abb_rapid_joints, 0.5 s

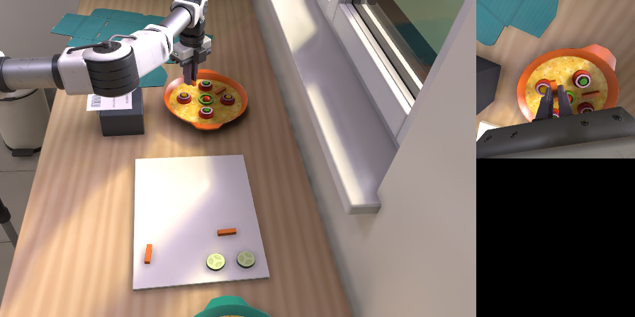R joints 4 98 -96 81 -81 86 -63, 721 345 77, -1 -1 -100, 66 76 -1, 11. Torso joints 598. Base. Camera 802 -685 815, 6 70 -71, 100 1 10
MoveAbsJ [4.3,98.1,-96.3,80.7,-80.8,85.9,-63.5], vmax, fine, tool0;
g_MoveTo 10.7;
Set_torso [597.8];
Set_base [0.0,0.0,0.0];

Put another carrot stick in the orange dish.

MoveAbsJ [1.6,97.7,-96.6,77.6,-81.2,85.6,-64.4], vmax, fine, tool0;
g_MoveTo 9.6;
Set_base [0.1,0.0,0.0];
